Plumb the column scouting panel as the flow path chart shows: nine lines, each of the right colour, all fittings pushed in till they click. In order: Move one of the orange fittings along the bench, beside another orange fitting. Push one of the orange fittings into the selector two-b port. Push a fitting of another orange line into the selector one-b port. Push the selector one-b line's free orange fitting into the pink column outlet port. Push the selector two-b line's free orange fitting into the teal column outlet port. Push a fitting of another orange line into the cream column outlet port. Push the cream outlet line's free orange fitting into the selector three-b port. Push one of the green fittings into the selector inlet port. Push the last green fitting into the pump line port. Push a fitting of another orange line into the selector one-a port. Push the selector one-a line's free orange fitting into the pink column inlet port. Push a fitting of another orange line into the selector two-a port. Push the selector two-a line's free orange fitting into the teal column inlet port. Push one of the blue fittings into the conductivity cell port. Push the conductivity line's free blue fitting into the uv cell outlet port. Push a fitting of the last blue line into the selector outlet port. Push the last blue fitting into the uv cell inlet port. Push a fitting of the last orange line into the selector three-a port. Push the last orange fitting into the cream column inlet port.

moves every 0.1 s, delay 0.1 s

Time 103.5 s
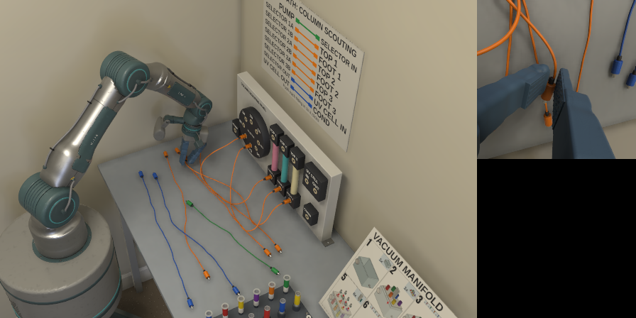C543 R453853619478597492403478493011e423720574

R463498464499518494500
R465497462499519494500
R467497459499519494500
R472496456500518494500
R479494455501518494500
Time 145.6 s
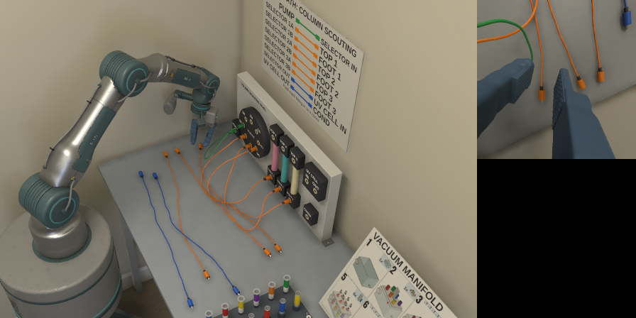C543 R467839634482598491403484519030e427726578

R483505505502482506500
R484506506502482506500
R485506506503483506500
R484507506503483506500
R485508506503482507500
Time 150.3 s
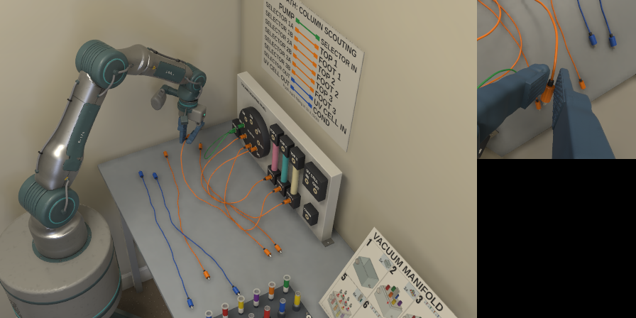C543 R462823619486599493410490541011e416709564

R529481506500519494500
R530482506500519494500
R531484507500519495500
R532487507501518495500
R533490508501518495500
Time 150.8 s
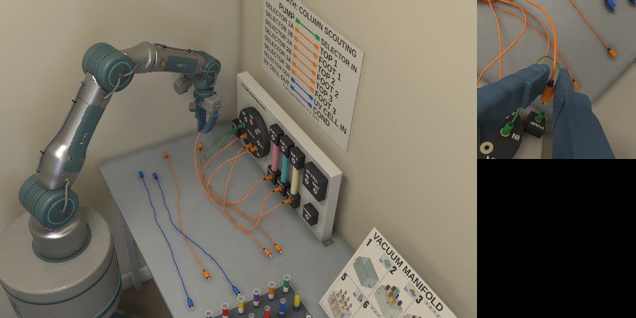C543 R478814623493600497429498571011e420711564

R534495508502518495500
R533501510502517496500
R531505511501512497500
R529506511501507498500
R522504509
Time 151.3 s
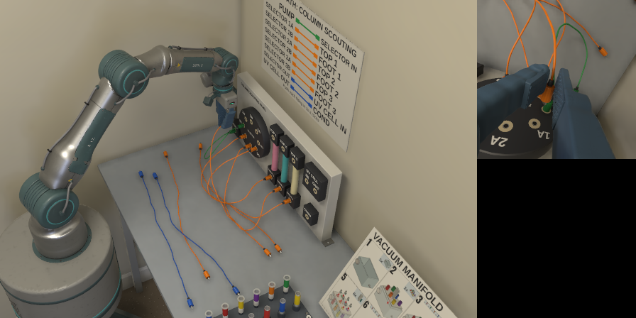C543 R496814628499600499452500588011e429719568

R514502506
R506499503
hold
hold
R499499499
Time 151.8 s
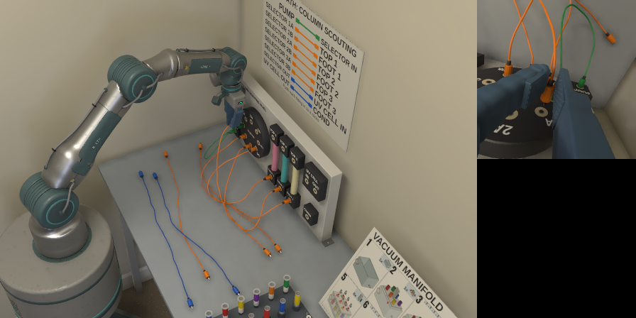C543 R501815631500600500453500588011e433724570

hold
R502499501
R505499503500501500500
R506500503
R506500502
R505498502
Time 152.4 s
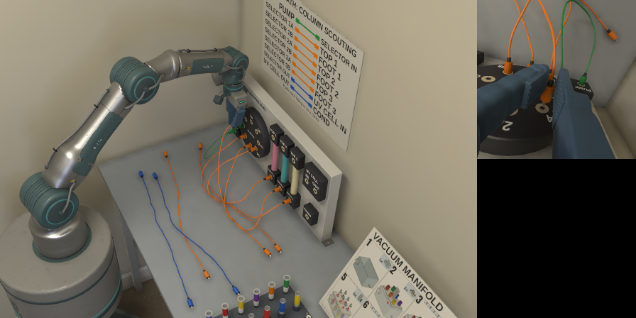C543 R503816632500600500454500589011e435727571

R503498501
R502499501
R503499501
R504499502
R505499502
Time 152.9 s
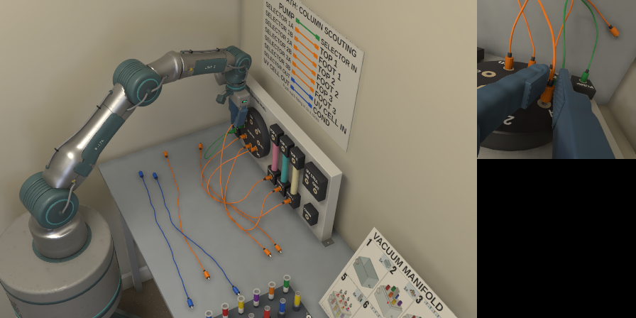C543 R505816633500600500454500589011e436729572

R505499503
R506499503
R506499503
R505499503
R506499503
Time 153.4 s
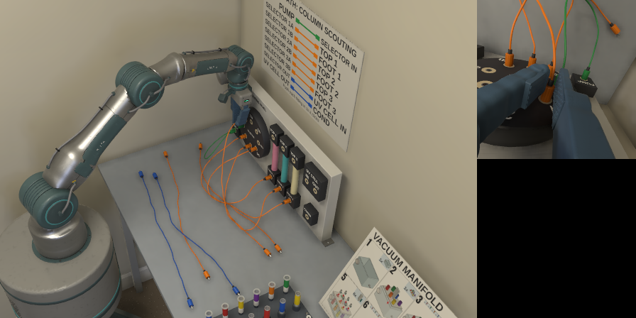C543 R507815634499600499454500589011e438732573

hold
R503499501
R500499500
hold
hold
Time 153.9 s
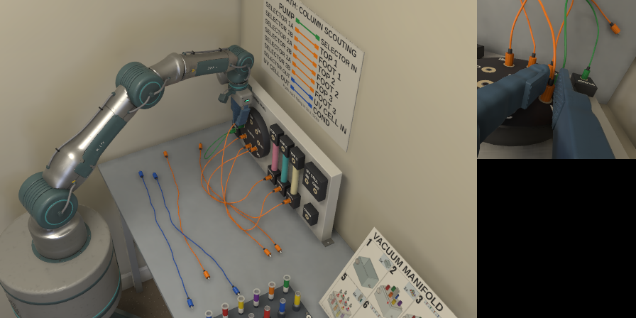C543 R507815634499600500454500589011e438731573

R499498499500500500500
hold
hold
hold
R499498499500500500510
R499498499500500500508
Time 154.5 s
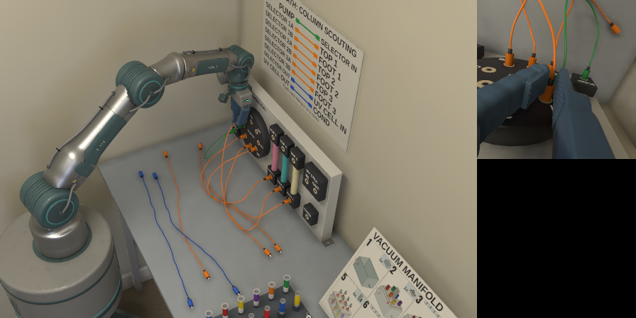C543 R507815634499600499454500589011e437731573

hold
hold
hold
R495496497501500498500
R490493496
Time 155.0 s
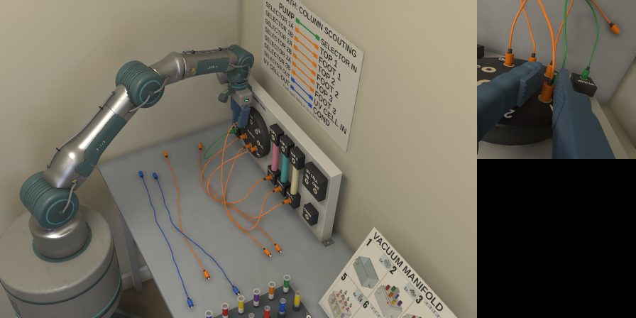C543 R507815634499600499454500589019e437731573

R481486489
R476483482500501499511
R477486469501505499500
R483494458502510498500
R491503451502515498500
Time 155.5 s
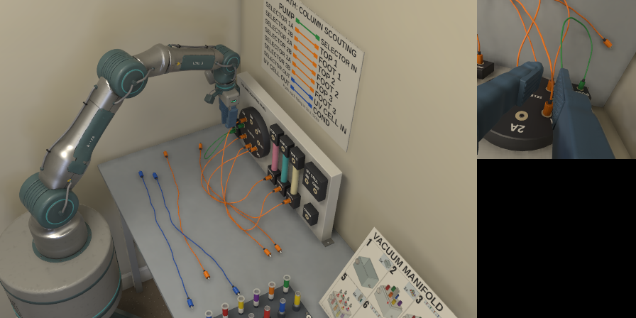C543 R497810624502600501459500591019e428717565

R496508450502518498500
R501511451503519497500
R504513452503519497500
R506515453503519497500
R509517455503518498500
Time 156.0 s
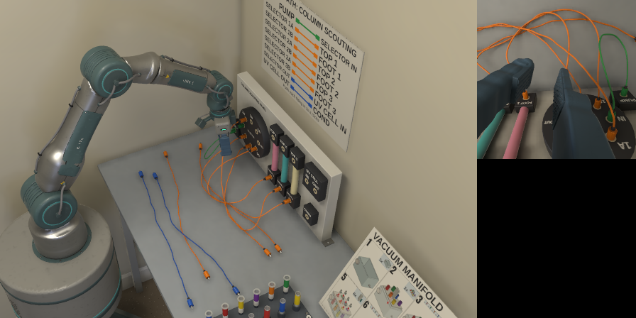C543 R496816598508600505491495599030e422705550

R512518456504518498500
R513519457504518498500
R514519457504518497500
R516519457504519497500
R517519458505519498500
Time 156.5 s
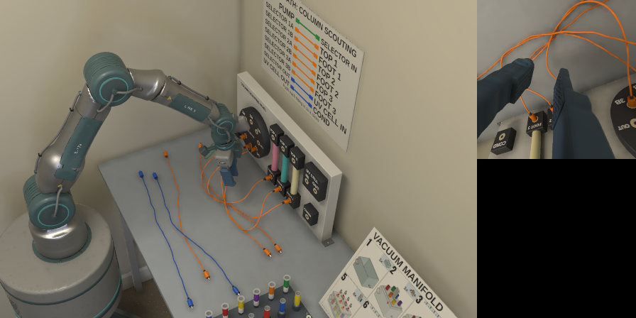C543 R504826575515598510524487596030e425703540

R518519459505518498500
R518519458505518498500
R519517458505518498500
R520517459505518499500
R520516459506518499500
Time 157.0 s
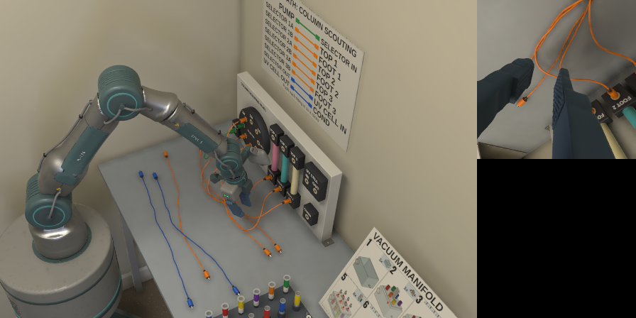C543 R514837552521597514555477580030e434707531

R521517460506518498500
R521516460506518498500
R519517466506516499500
R517517473506514499500
R512516483504510499500
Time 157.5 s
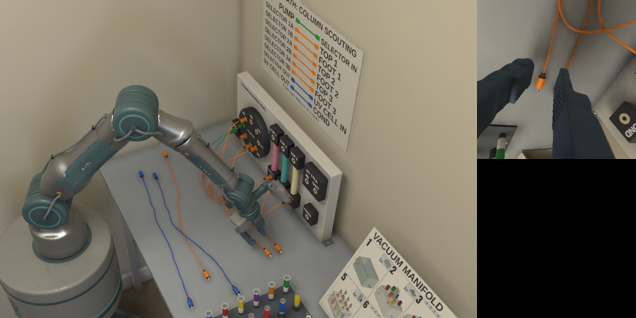C543 R526848531528594518578467554030e446716519

R506513492
R501507498
R499501500500501500500
hold
hold
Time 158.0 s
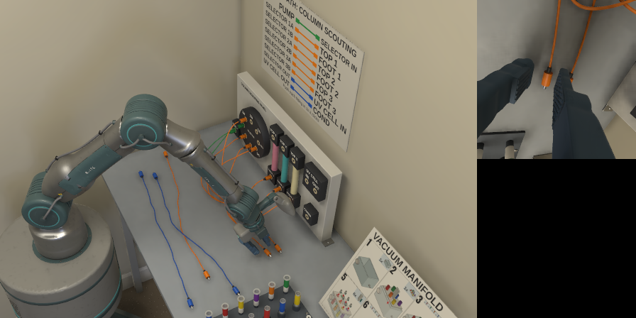C543 R528852529529594518580466549030e448718517

R499499500
hold
hold
R498498501
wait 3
R501504502500500500491
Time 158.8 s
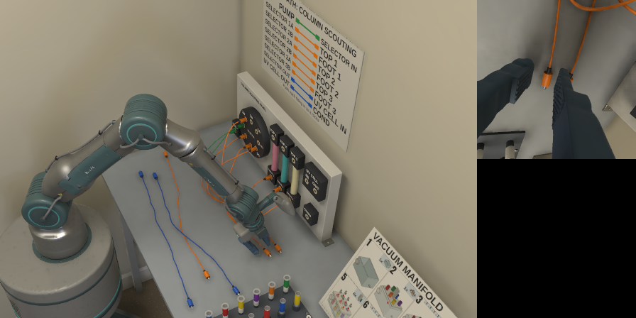C543 R528852529529594518580466549030e448718518

R503510504500501500500
R503513505
R502511504500501499500
R501510502
R501509501500501500493
